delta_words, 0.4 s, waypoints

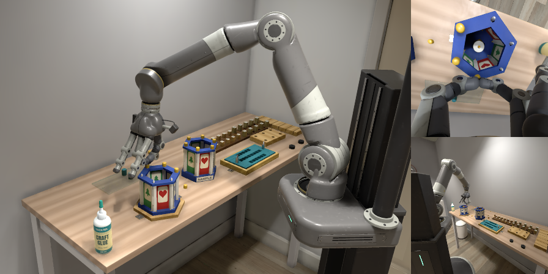R -162 642 1229, -5 99 -10, -50 -11 -86, 0, tips 0 -12 158, 30 116 165, 0 8 160, -30 114 166. Base. Camera 788, 2 40 91, 100 -4 0

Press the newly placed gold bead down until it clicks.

R left 1 down 10 away 1t500502498i500499500m500495497r500502498 B500500500
